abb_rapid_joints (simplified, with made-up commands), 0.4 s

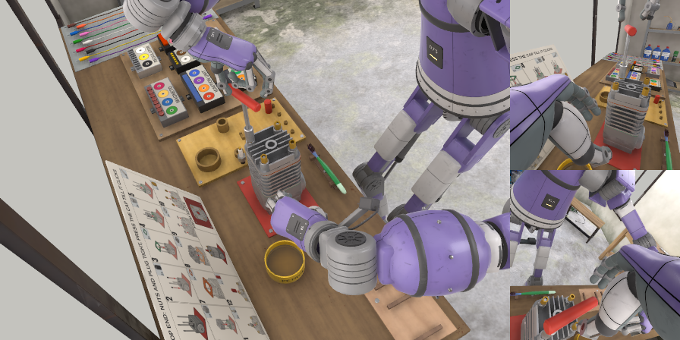R joints 120 13 -84 50 136 -108 -94, 493 -16 364, -8 8 -99, -80 59 11, 57, tips 15 11 124, 24 83 126, 7 82 125, -10 41 66. L joints 77 54 -54 81 123 -71 -27, 488 179 214, -40 -48 -78, -64 76 -13, 49, tips 15 -15 124, 24 -78 126, 6 -79 125, -10 -41 66. Torso joints 466. Base. Camera 678 537 891, -18 -57 -80, -89 43 -11
T_ROB_R: MoveAbsJ [120.2,12.8,-84.3,50.2,135.8,-107.8,-94.0], v10, fine, tool0;
T_ROB_R: g_MoveTo 56.6;
T_ROB_R: Set_thumb [15.3,10.8,124.4];
T_ROB_R: Set_index [24.0,82.7,125.5];
T_ROB_R: Set_middle [6.7,82.1,125.4];
T_ROB_R: Set_ring [-9.9,40.6,65.5];
T_ROB_L: MoveAbsJ [76.8,54.0,-54.4,81.2,123.1,-70.9,-27.0], v10, fine, tool0;
T_ROB_L: g_MoveTo 48.9;
T_ROB_L: Set_thumb [15.3,-14.7,124.3];
T_ROB_L: Set_index [23.9,-78.4,125.7];
T_ROB_L: Set_middle [6.4,-78.9,125.5];
T_ROB_L: Set_ring [-10.2,-40.6,65.9];
Set_torso [466.4];
Set_base [0.0,0.0,0.0];

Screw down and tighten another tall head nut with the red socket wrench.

T_ROB_R: MoveAbsJ [120.2,9.8,-87.4,46.2,130.1,-112.8,-105.4], v80, fine, tool0;
T_ROB_R: Set_thumb [14.9,10.6,125.1];
T_ROB_R: Set_index [23.9,82.1,125.1];
T_ROB_R: Set_middle [6.7,82.0,125.3];
T_ROB_R: Set_ring [-9.9,40.6,65.6];
T_ROB_L: MoveAbsJ [76.7,54.0,-54.4,81.1,123.1,-70.9,-27.1], v10, fine, tool0;
T_ROB_L: g_MoveTo 48.8;
T_ROB_L: Set_thumb [15.3,-14.2,124.3];
T_ROB_L: Set_middle [6.4,-78.9,125.6];
T_ROB_L: Set_ring [-10.2,-40.8,65.3];
Set_base [0.0,0.2,0.0];
